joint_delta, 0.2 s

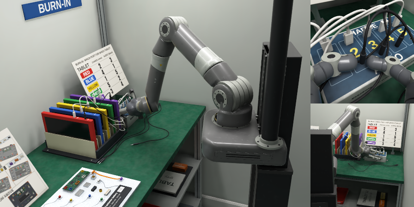R joints 45 54 11 114 31 -64 93, 612 -439 81, 63 -65 -42, -71 -70 2, 13, tips 0 -20 157, 30 124 158, 0 17 160, -30 125 157. Torso joints 784. Base. Camera 108 1139 854, 19 -89 -41, -98 -18 -6

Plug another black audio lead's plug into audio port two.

R499506497484498512494499t500499501i500502499m500501500r500499500 B500500500
